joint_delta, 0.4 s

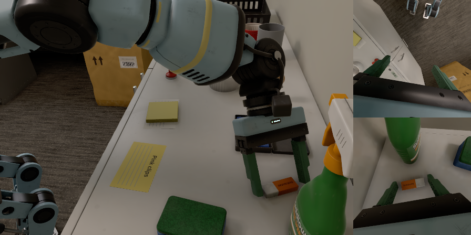R joints -28 129 13 58 100 -68 -71, 497 -730 21, -21 -55 -81, -93 35 0, 78. L joints 154 6 -87 84 121 -99 82, 431 -38 265, 0 0 -100, 0 100 0, 110. Torso joints 321. Camera 185 -893 400, 45 67 -59, 81 -59 -6

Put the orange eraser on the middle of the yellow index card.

R501500500500500499500477
